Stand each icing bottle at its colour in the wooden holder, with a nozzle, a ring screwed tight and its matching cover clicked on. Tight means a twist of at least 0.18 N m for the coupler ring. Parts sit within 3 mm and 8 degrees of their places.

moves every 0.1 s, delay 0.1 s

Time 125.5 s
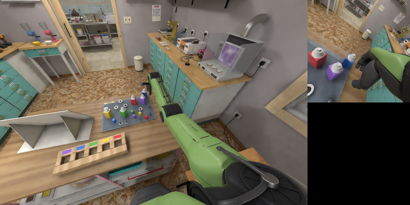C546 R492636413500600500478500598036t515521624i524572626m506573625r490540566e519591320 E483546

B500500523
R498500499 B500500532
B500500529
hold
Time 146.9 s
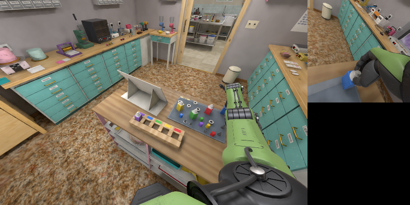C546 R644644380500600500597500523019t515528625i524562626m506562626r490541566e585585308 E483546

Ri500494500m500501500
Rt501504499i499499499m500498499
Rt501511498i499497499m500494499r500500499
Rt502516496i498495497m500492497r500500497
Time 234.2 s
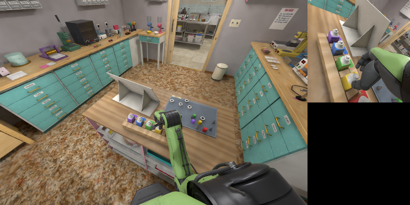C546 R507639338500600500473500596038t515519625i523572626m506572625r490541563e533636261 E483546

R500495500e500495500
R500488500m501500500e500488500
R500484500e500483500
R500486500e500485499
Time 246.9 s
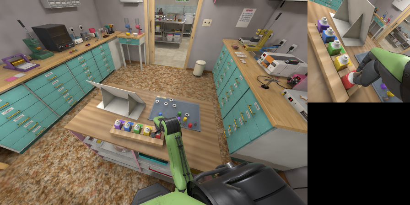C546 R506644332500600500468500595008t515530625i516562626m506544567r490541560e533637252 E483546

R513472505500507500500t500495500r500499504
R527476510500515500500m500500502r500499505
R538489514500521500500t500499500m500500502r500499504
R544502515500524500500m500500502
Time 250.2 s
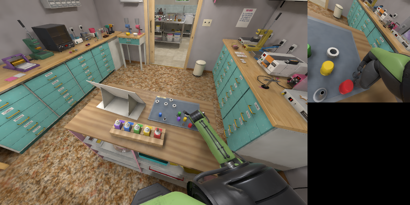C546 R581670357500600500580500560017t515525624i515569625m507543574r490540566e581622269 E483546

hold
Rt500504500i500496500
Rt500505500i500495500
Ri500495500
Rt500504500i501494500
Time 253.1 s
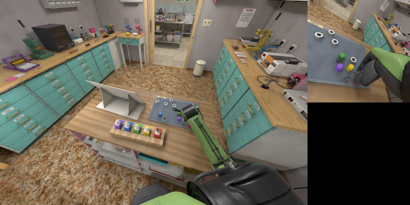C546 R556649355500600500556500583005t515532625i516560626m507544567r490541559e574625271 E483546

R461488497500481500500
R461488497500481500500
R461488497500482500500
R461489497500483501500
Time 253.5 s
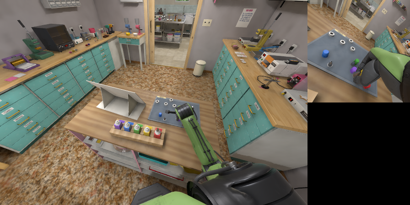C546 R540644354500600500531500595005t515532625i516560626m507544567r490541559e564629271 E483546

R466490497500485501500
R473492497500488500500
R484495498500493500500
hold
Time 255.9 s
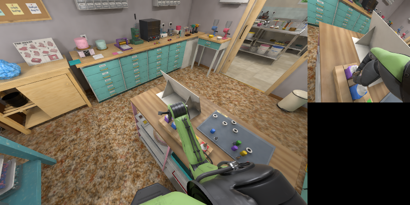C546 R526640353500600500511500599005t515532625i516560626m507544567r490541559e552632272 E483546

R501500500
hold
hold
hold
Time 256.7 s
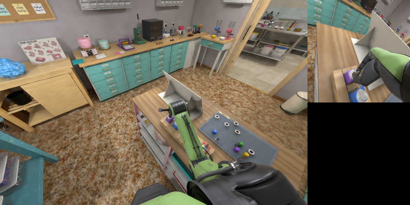C546 R528640358500600500515500599005t515532625i516560626m507544567r490541559e552631276 E483546

R504501510
R502500503
hold
hold
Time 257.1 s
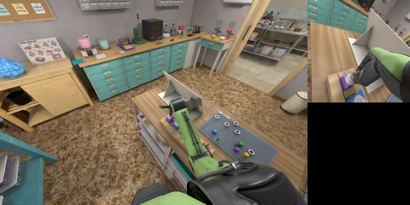C546 R530640362500600500518500598005t515532625i516560626m507544567r490541559e552629280 E483546

R500500500
R500502501
R500503501
R500505500
R501505500
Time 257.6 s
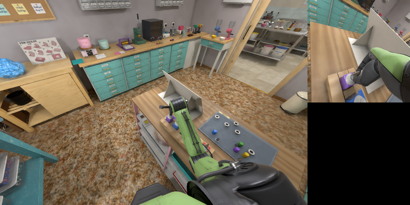C546 R530641363500600500518500598005t515532625i516560626m507544567r490541559e552629280 E483546

R501505501
R501505501
R500505500
R500504500500499500500
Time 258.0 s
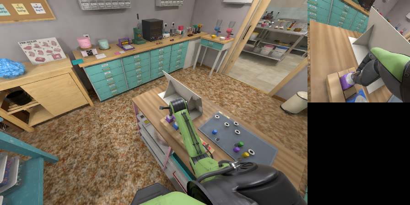C546 R530643363500600500518500598005t515532625i516560626m507544567r490541559e552630279 E483546

R499504500
R500504500
R500503500
hold
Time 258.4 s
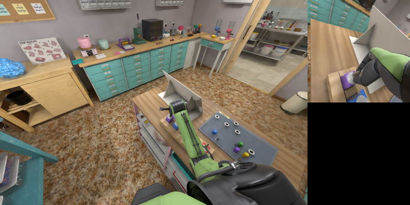C546 R530645363500600500517500599005t515532625i516560626m507544567r490541559e552630278 E483546

hold
Rt501503499i501497499
R500500500t501500500i500499500
R500499500t500498500i500502500
R500497500t500497500i500503500
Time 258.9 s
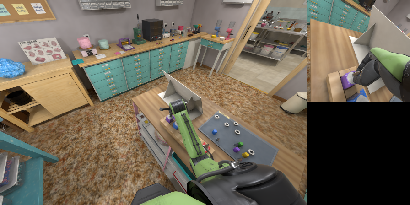C546 R530645363500600500517500599006t515531625i516560626m507544567r490541559e553630278 E483546

R500487500500501500500t500496500i500504500
R499477498t500493500i499509500m500500502r500500502
R497473488t500496500m500499503r500499504
R495476477499499500500i499505499m500499504r500499505
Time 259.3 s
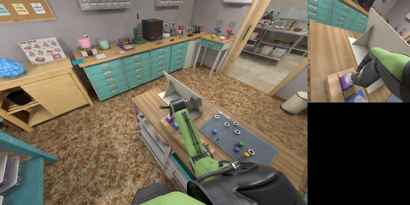C546 R530640363500600500518500598012t515527625i516565626m507544567r490541559e552629280 E483546

R494486469499497500500i500501499m500499503r500499504
R494497467500495500500r500500503
R494503472500495500500m499500502
R495503479499496500500
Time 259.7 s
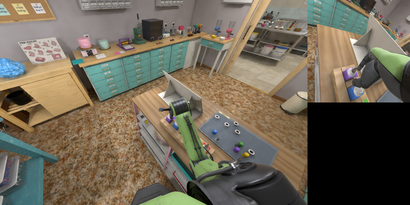C546 R528634351500600500514500599016t515525625i515569625m507542571r490540565e552631275 E483546

R496502488m500501502
hold
R499500500500500500500
hold
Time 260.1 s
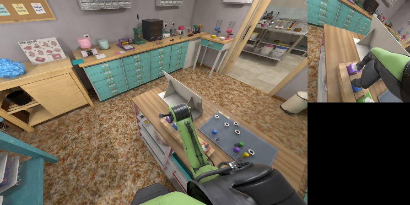C546 R527635345500600500510500599017t515525625i515570625m507543573r490540566e552633271 E483546

hold
B500500495
B500500485
B500500473
R501500499 B500500462
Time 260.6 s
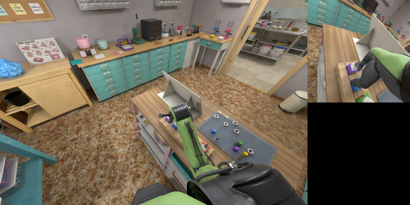C546 R527635345500600500510500599017t515525625i515570625m507543574r490540566e552633271 E483546

B500500453
B500500444
R500500500 B500500436
B500500429
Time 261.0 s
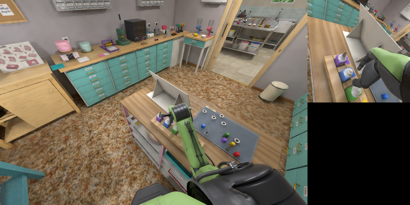C546 R527635345500600500510500599017t515525625i515570625m507543574r490540566e552633271 E483546

R501500500 B500500424
B500500421
B500500420
B500500419
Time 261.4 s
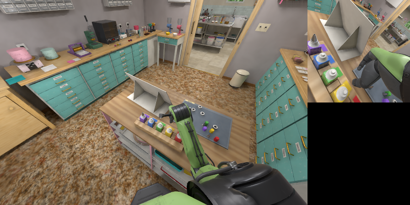C546 R527635345500600500510500599017t515525625i515570625m507543574r490540566e552633271 E483546

B500500420
B500500423
B500500427
B500500433
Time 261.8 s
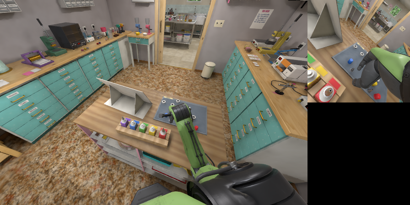C546 R527635345500600500510500599017t515525625i515570625m507543574r490540566e552633271 E483546

B500500440
Ri500499500 B500500449
B500500458
B500500469
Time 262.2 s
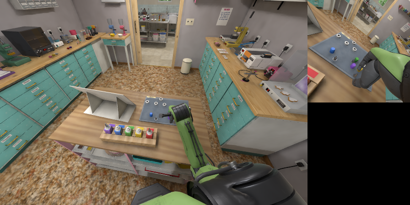C546 R527635345500600500510500599017t515525625i515569625m507543574r490540566e552633271 E483546

R499500500 B500500479
hold
hold
hold
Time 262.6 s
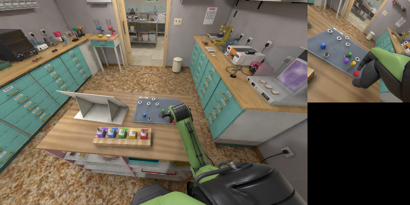C546 R527635345500600500510500599017t515525625i515569625m507543574r490540566e552633271 E483546

R500511510 B500500500
R502523520
R502533528
R502537531
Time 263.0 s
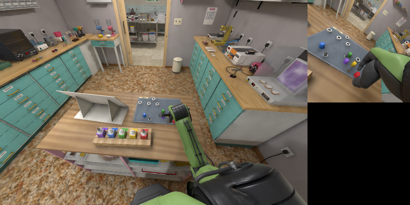C546 R527640349500600500510500599017t515525625i515569625m507543574r490540566e552633271 E483546

R502537529
R502534525
R502529520501499500500
R501522515
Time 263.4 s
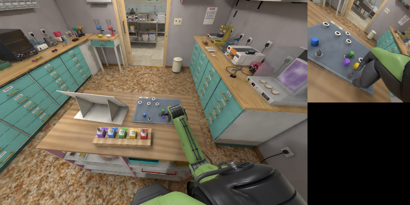C546 R528655361500600499510501599016t515525625i515569625m507543574r490540566e551632273 E483546

R501512508
hold
hold
hold
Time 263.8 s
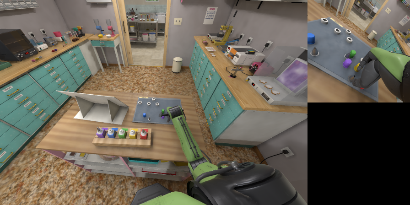C546 R528661365500600500509500600016t515525625i515569625m507543574r490540566e550632274 E483546

R500508501
R499516502500499500500
R499519501500498500500
R500516500
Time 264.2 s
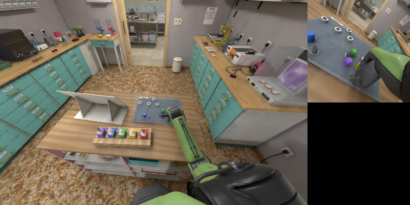C546 R528664365500600500509500600016t515525625i515569625m507543574r490540566e550632273 E483546

R500513499
R500510500
R500506500500499500500
hold
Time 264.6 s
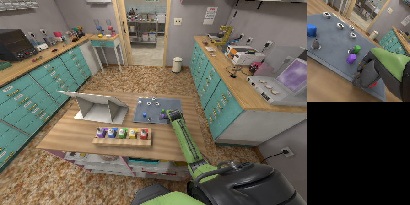C546 R528670366500600500507500600016t515525625i515569625m507543574r490540566e550633272 E483546

hold
Rt500505500i500496500
Rt500506500
Rt500506500i500495500
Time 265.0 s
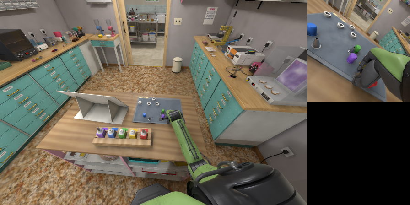C546 R528670366500600500507500600014t515527625i515568625m507543574r490540566e550633272 E483546

R500501500500500500500t500505500i500495500
Rt500505500i500495500
Rt500505500i500494500
Rt500501499i500497499
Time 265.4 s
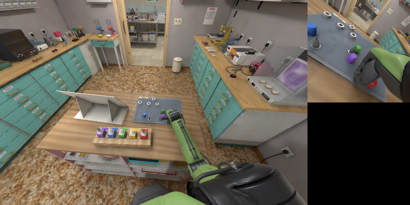C546 R528670366500600500507500600006t515533625i515563626m507543574r490540566e550633272 E483546

Rt500505498i501494498r500500499
Rt500506498i501493498m500500497r500500497
Rt501507498
Rm500500497r500500497
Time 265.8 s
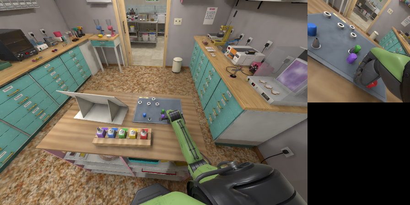C546 R528670366500600500507500600004t515533624i515562625m507543572r490540564e550633272 E483546

Rm500500497r500500497
Rm500500497
R500499500
R500490500500501500500m500500497r500501498
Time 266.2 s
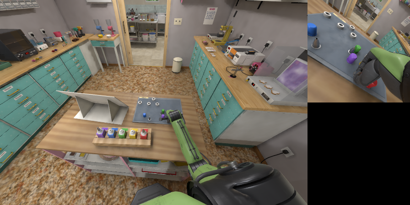C546 R528670366500600500507500600004t515534624i515562626m507544569r490540561e550633272 E483546

R499478499500502500500
R496467496500501500500
R490462492500499500500
R481462484500495500500
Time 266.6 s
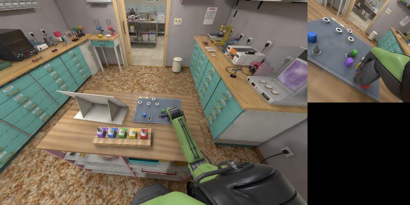C546 R527660364500600500508500600004t515534624i515562626m507544566r490541559e550632273 E483546

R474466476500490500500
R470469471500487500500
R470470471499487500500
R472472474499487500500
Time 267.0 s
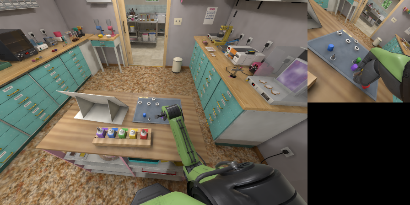C546 R517646354500600501494499600004t515534624i515562626m507544566r490541559e544634271 E483546

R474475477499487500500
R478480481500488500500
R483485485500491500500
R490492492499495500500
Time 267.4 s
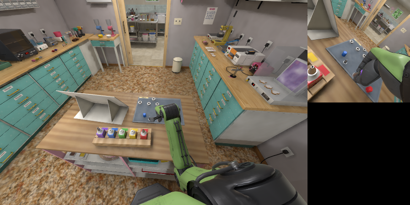C546 R507636345500600501476499597000t516537623i516558625m507543566r490541559e534634269 E483546

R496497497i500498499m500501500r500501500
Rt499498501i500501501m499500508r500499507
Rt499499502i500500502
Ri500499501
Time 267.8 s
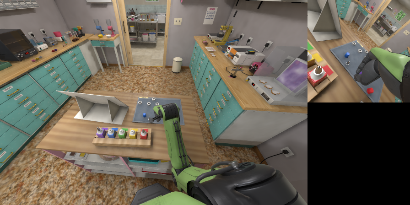C546 R505635344500600500473500596000t516538623i516557625m506543570r490541562e531634270 E483546

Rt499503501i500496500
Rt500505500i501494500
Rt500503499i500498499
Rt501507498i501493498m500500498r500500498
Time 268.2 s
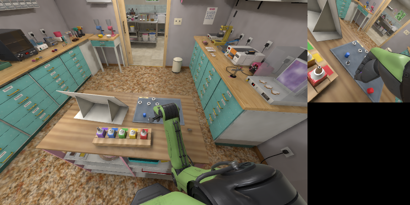C546 R505635344500600500474500596000t515540625i516553626m506543574r490540566e531634270 E483546

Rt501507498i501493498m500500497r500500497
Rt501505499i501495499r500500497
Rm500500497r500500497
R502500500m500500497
